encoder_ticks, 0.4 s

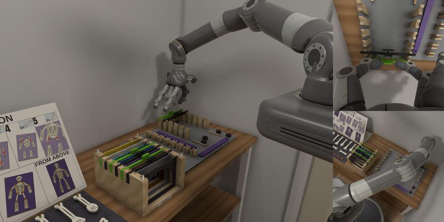R joints 31 71 41 61 -65 73 -110, 754 -138 130, -1 0 -100, -16 99 1, 32, tips 0 -28 158, 30 125 157, 0 26 160, -30 125 157. Torso joints 884. Base. Camera -159 740 559, 70 -62 -35, -65 -76 4
2401,2857,2513,2743,1312,2883,794,32,0,-28,158,30,125,157,0,26,160,-30,125,157,884,0,0,2048

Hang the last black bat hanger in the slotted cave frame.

2394,2881,2500,2740,1314,2848,812,31,0,-29,157,30,125,156,0,27,160,-30,125,156,884,0,0,2048
